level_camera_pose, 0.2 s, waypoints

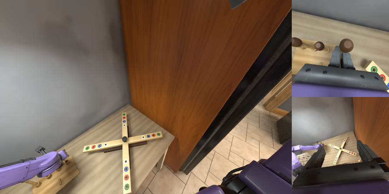R 171 -43 278, -61 61 50, 72 15 68, 94. L -517 660 226, -44 81 39, 66 0 75, 10. Base. Camera 1565, 0 63 78, 100 0 0
R543489320439561550572515568094 L371665307456581539566500575010 B500500500

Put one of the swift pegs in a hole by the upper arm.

L379663308458581541570500571000
